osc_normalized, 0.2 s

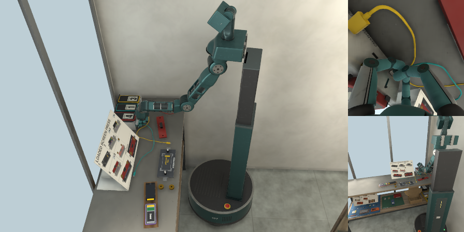R 574 71 15, 8 1 -100, -68 73 -5, 16, tips 0 -11 135, -17 -10 120, -15 9 135. Base. Camera -140 1567 1646, 22 -69 -69, -96 -26 -5

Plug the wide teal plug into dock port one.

[0.031, 0.005, 0.000, 0.010, -0.041, 0.004, 0.99, 0.000, 0.000, 0.000, 0.000, 0.000, 0.000, 0.000, 0.000, 0.000, 0.000, 0.000, 0.000]
